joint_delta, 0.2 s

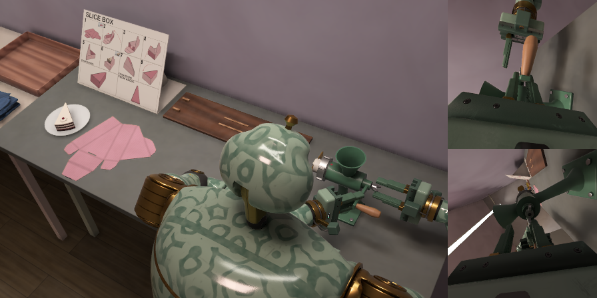R joints 40 33 -40 75 -68 82 -12, 497 -97 1035, -3 100 -1, -22 -1 -98, 38. L joints 46 24 -85 118 -13 -68 11, 444 -60 1025, 83 -54 -16, -19 1 -98, 16. Torso joints 390. Base. Camera -385 -302 2119, 54 44 -72, 55 -83 -9

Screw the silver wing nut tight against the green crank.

R521496499491500505511499 L498500501501500496501484
